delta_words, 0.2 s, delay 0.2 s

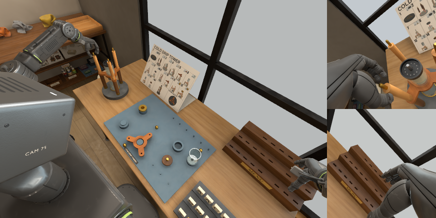R 426 484 129, 0 100 0, 66 0 75, 81, tips 13 -10 103, 18 89 104, 3 90 105, -11 90 102, -24 88 86. L -398 510 811, 0 100 0, -45 0 -89, 32, tips 12 -17 104, 21 -61 105, 5 -62 105, -8 -34 53, -18 -33 47. Base. Camera 820, 2 78 62, 100 -3 0

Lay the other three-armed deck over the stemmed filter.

R right 0 tipaway 0 L right 35 up 34 near 63 cw 15 open 1t500501500i499499500m500500500r500500502l501500502 B500500500
